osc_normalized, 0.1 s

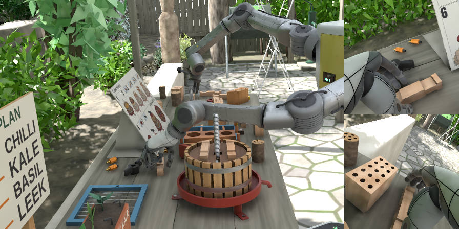R 321 -866 23, 15 -9 -99, -51 -86 0, 104, tips 7 -26 125, 25 128 124, 7 128 125, -12 129 121. L 806 -108 27, -11 -25 -96, -92 39 0, 40, tips 14 -23 134, 26 -79 136, 7 -79 136, -11 -43 71. Base. Camera 1258 1135 602, -36 -88 -29, -91 40 -7

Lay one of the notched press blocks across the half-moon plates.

[0.000, 0.000, 0.000, 0.000, 0.000, 0.000, -1.00, 0.000, 0.000, 0.000, 0.000, 0.000, 0.000, 0.000, 0.000, 0.000, 0.000, 0.000, 0.000, 0.000, 0.000, 0.000, 0.000, 0.000, 0.000, 0.33, 0.007, -0.022, 0.000, 0.000, 0.020, 0.000, 0.000, 0.022, 0.000, 0.000, 0.000, 0.000, 0.000, 0.000, 0.000]
